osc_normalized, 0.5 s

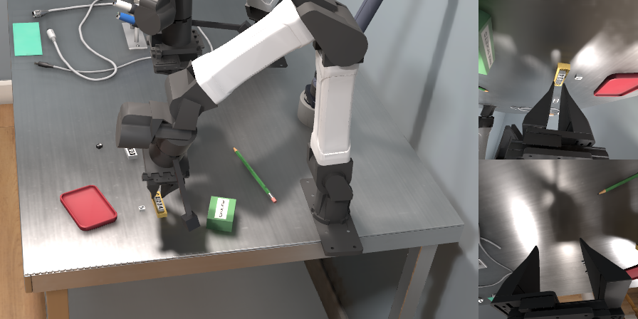R 269 1 102, -3 0 -100, -5 100 0, 75. L 367 252 23, 13 -52 -84, 99 13 7, 15. Camera 492 1324 939, -19 -77 -61, -98 17 9

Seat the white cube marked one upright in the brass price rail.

[0.000, 0.000, 0.000, 0.000, 0.000, 0.000, -1.00, 0.041, 0.043, 0.045, 0.012, 0.004, 0.000, 0.53]
